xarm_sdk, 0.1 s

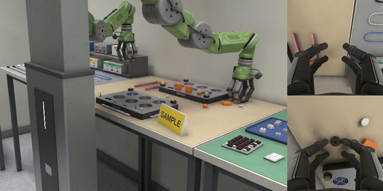R 609 -249 16, 1 7 -100, -98 18 0, 31, tips 19 -23 147, 18 23 146, -18 23 147, -18 -23 147. L 454 348 134, 0 0 -100, 1 100 0, 35, tips 19 25 147, 18 -25 146, -18 -25 147, -18 25 147. Base. Camera -591 -950 382, 65 72 -26, 74 -67 1
right.set_servo_cartesian([609.3, -249.4, 16.1, -179.9, 3.9, -100.1])
right.set_gripper_position(207)
right.move_thumb(18.6, -23.3, 146.6)
right.move_index(18.4, 23.3, 146.3)
right.move_middle(-18.4, 23.3, 146.6)
right.move_ring(-18.4, -23.1, 146.5)
left.set_servo_cartesian([454.5, 347.9, 134.5, 179.8, -0.1, 179.2])
left.set_gripper_position(233)
left.move_thumb(18.7, 25.4, 146.9)
left.move_index(18.4, -25.2, 146.5)
left.move_middle(-18.4, -25.4, 146.6)
left.move_ring(-18.4, 25.5, 146.6)
base.move(0.0, 0.0, 0.0)

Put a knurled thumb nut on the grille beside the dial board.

right.set_servo_cartesian([608.8, -249.3, 14.4, -179.9, 4.0, -100.1])
right.set_gripper_position(168)
right.move_thumb(18.6, -18.3, 146.7)
right.move_index(18.4, 19.3, 146.3)
right.move_middle(-18.4, 18.3, 146.6)
right.move_ring(-18.4, -18.1, 146.5)
left.set_servo_cartesian([454.7, 347.6, 134.5, 179.8, -0.1, 179.2])
left.set_gripper_position(234)
left.move_thumb(18.6, 26.0, 146.8)
left.move_index(18.4, -25.6, 146.8)
left.move_middle(-18.4, -25.6, 146.6)
left.move_ring(-18.4, 25.3, 146.7)
